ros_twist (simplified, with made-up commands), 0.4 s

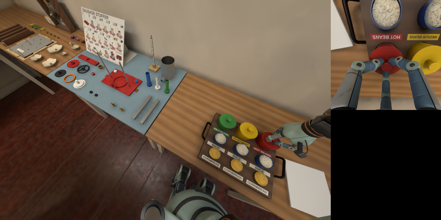R 398 -143 85, 0 0 -100, 51 86 0, 13, tips 0 -13 145, 13 8 145, -13 8 145. Base. Camera 32 243 613, 42 24 -88, 50 -87 0

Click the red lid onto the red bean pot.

twist: {linear: {x: -0.001, y: 0.002, z: 0.011}, angular: {x: 0.00, y: 0.00, z: 0.00}}
gripper: {position: 0.031}
thumb: {thumb_x: 0.000, thumb_y: -0.044, thumb_z: 0.008}
index: {index_x: 0.042, index_y: 0.024, index_z: 0.011}
middle: {middle_x: -0.042, middle_y: 0.024, middle_z: 0.010}
cmd_vel: {linear: {x: 0.000, y: 0.000}, angular: {z: 0.000}}
